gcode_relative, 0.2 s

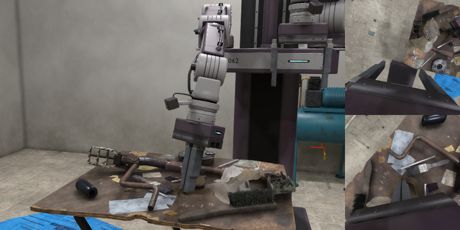R 624 -168 16, 20 -14 -97, -57 -82 0, 2. L 400 71 237, 0 0 -100, 0 -100 0, 110. Camera 1329 -22 294, -96 -25 -16, -25 97 1

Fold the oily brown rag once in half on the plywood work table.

T1 G91 G1 X0.2 Y-0.2 Z6.0 A0.0 B0.0 C0.0 S0.0
